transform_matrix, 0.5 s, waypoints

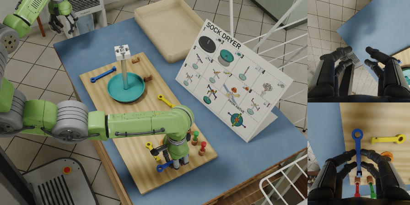R 509 -372 61, 0 0 -100, -1 100 0, 7, tips 18 -12 146, 18 11 146, -18 11 146, -18 -12 146. L 384 373 152, 0 0 -100, 82 -58 0, 31, tips 19 24 147, 18 -24 147, -18 -24 147, -18 24 147. Base. Camera 190 -810 1108, 29 53 -80, 88 -47 0
right matrix: -1.000 -0.006 0.002 0.509 -0.006 1.000 0.003 -0.372 -0.002 0.003 -1.000 0.061; gripper: 0.007; thumb: 0.018 -0.012 0.146; index: 0.018 0.011 0.146; middle: -0.018 0.011 0.146; ring: -0.018 -0.012 0.146
left matrix: 0.577 0.817 -0.005 0.384 0.817 -0.577 -0.001 0.373 -0.003 -0.003 -1.000 0.152; gripper: 0.031; thumb: 0.019 0.024 0.147; index: 0.018 -0.024 0.147; middle: -0.018 -0.024 0.147; ring: -0.018 0.024 0.147
base: 0.000 0.000 0.000

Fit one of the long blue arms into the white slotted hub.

right matrix: -0.888 -0.460 0.008 0.515 -0.460 0.888 -0.003 -0.277 -0.006 -0.006 -1.000 0.138; gripper: 0.000; thumb: 0.018 -0.004 0.143; index: 0.018 -0.001 0.141; middle: -0.018 -0.002 0.141; ring: -0.018 0.002 0.141
left matrix: 0.577 0.817 -0.004 0.383 0.817 -0.577 -0.002 0.374 -0.004 -0.002 -1.000 0.152; thumb: 0.019 0.023 0.147; index: 0.018 -0.023 0.146; middle: -0.018 -0.025 0.148
